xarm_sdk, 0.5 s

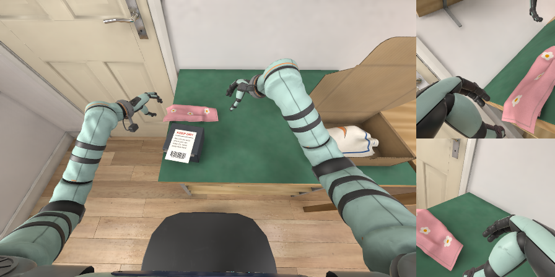R 568 -74 112, -3 43 -90, 100 8 0, 60, tips 13 2 105, 18 75 106, 4 75 105. L 585 221 52, 36 -33 -87, -81 35 -47, 45, tips 12 -10 104, 18 -68 105, 4 -68 105. Base. Camera 188 1 483, 50 1 -86, 2 -100 0
right.set_servo_cartesian([567.9, -73.7, 112.2, 179.8, -25.3, 94.9])
right.set_gripper_position(636)
right.move_thumb(12.7, 2.4, 104.6)
right.move_index(17.7, 75.2, 105.6)
right.move_middle(3.6, 75.4, 105.4)
left.set_servo_cartesian([584.7, 221.0, 52.4, -151.7, -8.0, -117.9])
left.set_gripper_position(476)
left.move_thumb(12.4, -10.4, 104.4)
left.move_index(17.8, -68.2, 105.4)
left.move_middle(3.5, -68.2, 105.2)
base.move(0.0, 0.0, 0.0)

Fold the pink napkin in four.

right.set_servo_cartesian([568.1, -73.3, 111.4, 179.9, -25.1, 94.9])
right.set_gripper_position(632)
right.move_thumb(12.9, 2.8, 104.6)
right.move_index(17.8, 75.1, 105.6)
right.move_middle(3.7, 75.0, 105.4)
left.set_servo_cartesian([562.8, 223.9, 34.0, -133.6, -4.6, -130.6])
left.set_gripper_position(470)
left.move_thumb(12.6, -10.9, 104.3)
left.move_index(17.6, -67.7, 104.8)
left.move_middle(3.6, -68.1, 105.6)
base.move(-0.1, 0.1, 0.0)
